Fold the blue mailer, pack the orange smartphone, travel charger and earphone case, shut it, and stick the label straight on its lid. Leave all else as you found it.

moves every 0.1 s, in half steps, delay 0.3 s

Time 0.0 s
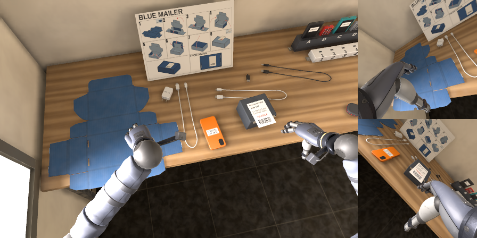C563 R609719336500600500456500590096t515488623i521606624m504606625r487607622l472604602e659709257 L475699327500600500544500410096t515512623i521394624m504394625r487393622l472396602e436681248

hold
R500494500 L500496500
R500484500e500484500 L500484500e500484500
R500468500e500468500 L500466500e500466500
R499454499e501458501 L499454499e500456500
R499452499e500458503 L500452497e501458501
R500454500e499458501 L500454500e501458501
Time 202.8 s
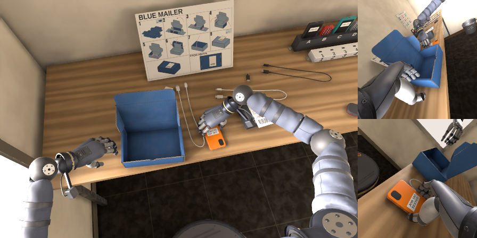C563 R537738359500600500407500463064t517509625i521588625m504587626r487585622l472579609e620684323 L439712320520597516426526438047t515484625i521422626m504422626r488422621l472420609e409685222

R498442472500528500500t501534494i500478498m501488498r500496500 L480500497500508500500
R495458463500540500500t502540491i499476497m501486498 L465498495501512499500
R491472453499552501500t503548487i499472496m501484497r500495499e546478481 L473498495
R488482445499560501500t504551485i499470496m500483497r500494499
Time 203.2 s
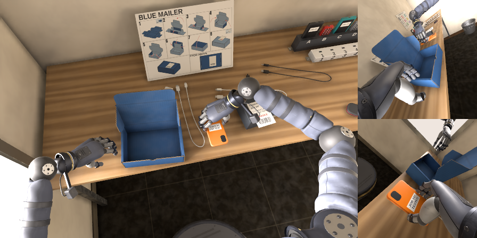C563 R537721356500600501403500475064t516508624i521588625m504586625r487585622l472578609e625679322 L437712319520597516424526440047t515484625i521422626m504422626r488422621l472420609e409685222

R484488443500564500500t504551484
R478490446499564499500t503550485
R463492450497564500500t502547487i500471496m501484498
R448494455499564501500t502544489i500473497m501485498r501495500
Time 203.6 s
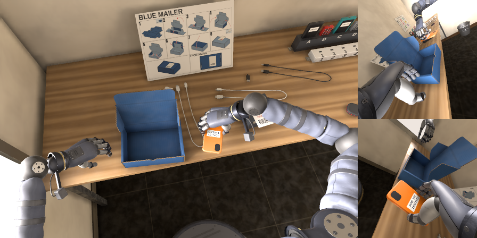C563 R534717344501600501402500518063t517508624i520588625m503586625r487584621l472578609e634675318 L433711319521596516423527442047t515484625i521422626m504422626r488422621l472420609e409685223

R436494462500564500500t501539491i500475497m501486498r501496500
R427496465500564500500t500535493i500477498m501487498
R421498468501564501500t500533494i500479498m501488498r500498500
R417498469500562500500t500531495i500480499
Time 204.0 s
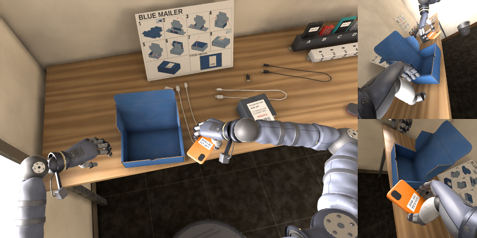C563 R524716335501600500421501561064t517508625i521588625m503586626r487583621l472578609e623681322 L433712319521596516423526442047t515484625i521422626m504422626r488422621l472420609e409685223

R413498473500556500500m500489498
R410498479501548499500t501534494i499479498m500488498
R408500486500536497500t502543489i499474496m500485497r500496500e370500492
R410500496499526499500t503550486i499471496m500484497e391470500
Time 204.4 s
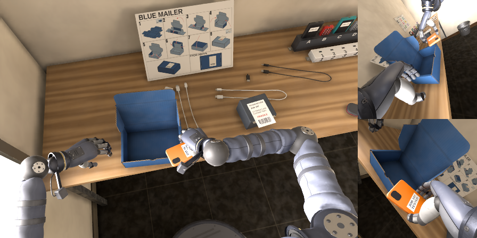C563 R506715328499600500456500590064t516508625i521587625m504586626r487583621l472578609e592690326 L433712319521596516423526442047t515484625i521422626m504422626r488422621l472420609e409685223

R420500518500518500500t503551484i499470495m500483496r500495500e421448510
R434498539501512501500e443452508
R448498559t503549486e463468502
R461498566t503546488i500472496m501484497e479480501
